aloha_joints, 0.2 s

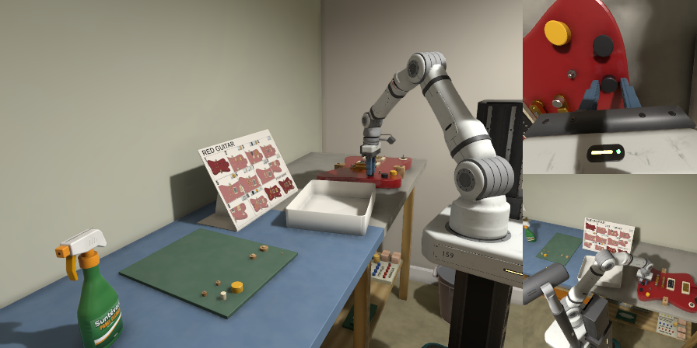R joints 123 36 93 0 51 -40, -253 -484 72, 0 0 -100, 99 12 0, 35. Torso joints 513. Base. Camera 1174 203 501, -70 -66 -26, -68 74 -5
[2.145, 0.622, 1.624, 0.002, 0.896, -0.698, 0.32, 0.513, 0.000, 0.000, 0.000]

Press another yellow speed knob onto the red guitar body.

[2.116, 0.559, 1.656, 0.001, 0.925, -0.668, 0.32, 0.514, 0.000, 0.000, 0.001]
